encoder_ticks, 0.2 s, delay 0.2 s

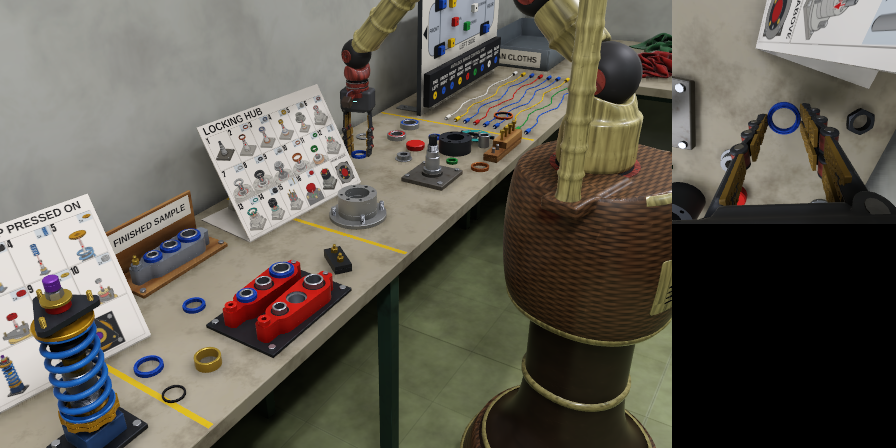R joints -3 47 20 67 1 45 64, 744 47 65, -1 1 -100, 87 49 0, 46. Torso joints 258. Base. Camera -621 1229 799, 69 -54 -48, -64 -77 -5
2008,2588,2274,2813,2058,2565,2771,46,258,0,0,2048

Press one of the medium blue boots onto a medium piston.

2005,2504,2268,2862,2056,2606,2787,40,258,0,0,2048
